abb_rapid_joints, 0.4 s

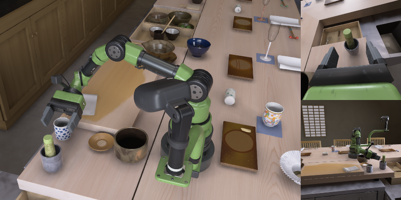R joints 7 71 72 46 91 12, 394 120 1047, 2 93 -37, 100 -3 0, 76. Camera -33 785 1683, 17 -80 -58, -97 -25 6
MoveAbsJ [6.7,70.8,72.0,45.7,90.8,11.8], vmax, fine, tool0;
g_MoveTo 76.4;

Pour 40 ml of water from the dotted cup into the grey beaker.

MoveAbsJ [18.1,70.8,63.0,31.7,85.6,23.6], vmax, fine, tool0;
